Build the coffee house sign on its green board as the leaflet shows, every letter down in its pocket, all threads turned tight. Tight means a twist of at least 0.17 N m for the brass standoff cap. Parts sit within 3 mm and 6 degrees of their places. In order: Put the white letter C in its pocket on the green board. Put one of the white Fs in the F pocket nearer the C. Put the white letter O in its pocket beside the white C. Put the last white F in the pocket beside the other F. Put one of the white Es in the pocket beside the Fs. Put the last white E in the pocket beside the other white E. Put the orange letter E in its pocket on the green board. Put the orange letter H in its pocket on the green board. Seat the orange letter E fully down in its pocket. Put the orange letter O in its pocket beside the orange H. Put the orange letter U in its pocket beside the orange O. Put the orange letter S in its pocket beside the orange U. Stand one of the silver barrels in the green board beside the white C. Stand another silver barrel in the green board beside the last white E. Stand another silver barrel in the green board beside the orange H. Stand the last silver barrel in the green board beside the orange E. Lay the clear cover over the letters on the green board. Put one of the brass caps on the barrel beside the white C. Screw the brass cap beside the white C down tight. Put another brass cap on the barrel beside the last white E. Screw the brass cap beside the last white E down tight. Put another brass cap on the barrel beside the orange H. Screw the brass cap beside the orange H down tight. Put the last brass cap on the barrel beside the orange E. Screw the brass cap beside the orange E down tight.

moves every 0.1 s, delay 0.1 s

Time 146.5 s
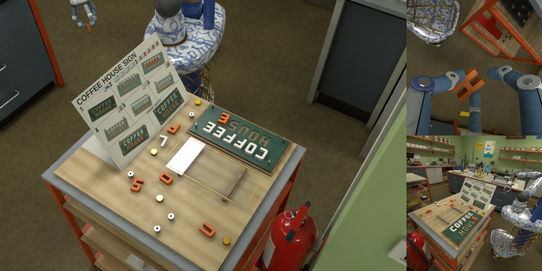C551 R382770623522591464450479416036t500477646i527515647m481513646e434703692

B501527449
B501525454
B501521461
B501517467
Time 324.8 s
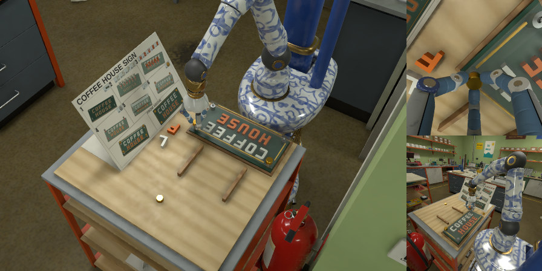C551 R497783494500600500595501469020t500482646i516509646m484509646e543676544

R500500500500514500500
R500500500500528500500i486492492
R501499500500541500500m514491492
R501500500500550500500
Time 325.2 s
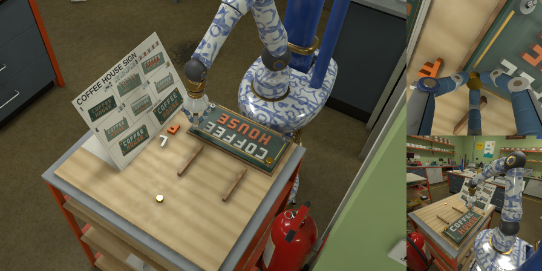C551 R497783494500600500582500443019t500483646i516509646m485509646e544676543

R501500500500554500500
R500500500499555500500
R500500500499555500500
R500499500500555500500
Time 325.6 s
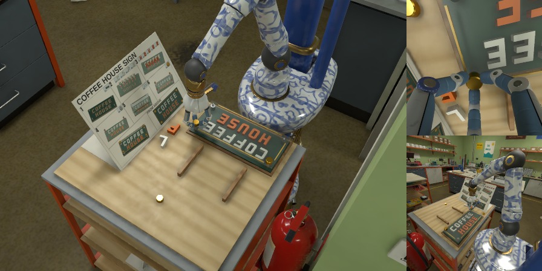C551 R497783494500600500515500401019t500483646i515509646m485509646e546675541

R500500500500555500500
R500500500500555500500
R500499500500555500500
R500500500500555501500
